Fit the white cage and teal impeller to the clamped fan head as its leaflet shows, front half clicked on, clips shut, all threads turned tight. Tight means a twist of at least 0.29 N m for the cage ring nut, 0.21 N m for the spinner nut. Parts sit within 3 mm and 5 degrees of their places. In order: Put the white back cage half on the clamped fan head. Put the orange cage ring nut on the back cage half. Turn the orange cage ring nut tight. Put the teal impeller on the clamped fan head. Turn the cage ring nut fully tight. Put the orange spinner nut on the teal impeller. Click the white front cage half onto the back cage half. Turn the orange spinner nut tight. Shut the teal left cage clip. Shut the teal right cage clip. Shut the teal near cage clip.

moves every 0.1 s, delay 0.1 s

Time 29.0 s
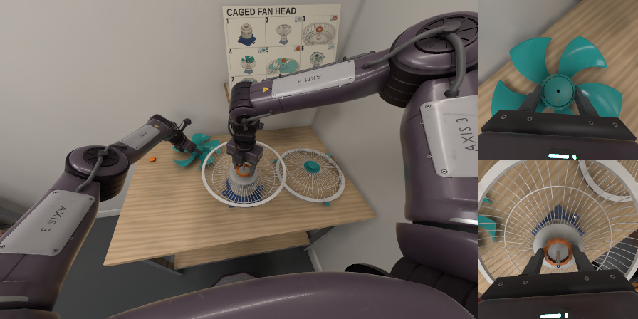C549 R505620341500600500587500450057e567520311 L444651398531588537577500436065e430565297 E490549

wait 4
L500499495
hold
hold
hold
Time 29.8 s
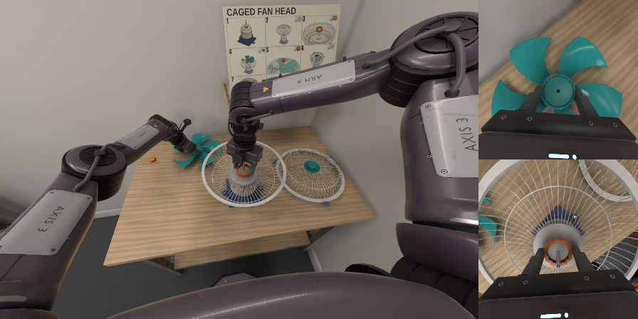C549 R505620341500600500587500450057e567520311 L444651397531588537577500436065e429565297 E490549

R501500499500522500500
R501501499500544500500
R501501499500551500500
R500501499501552500500
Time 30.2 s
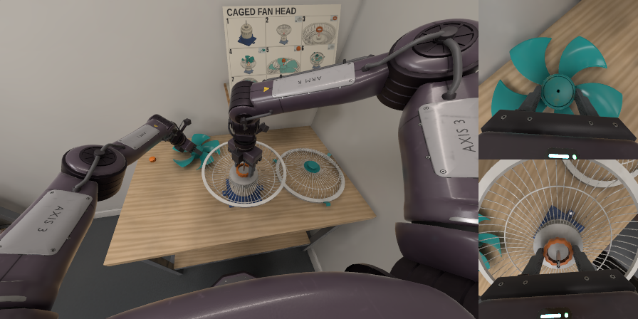C549 R505620341500600500559500419057e569524313 L444651397531588537577500436065e429565297 E490549

R500501499501552500500
R500501499501552501500e501508503
R500501499501552501500e499501501 Le503502500
R500501499501552500500
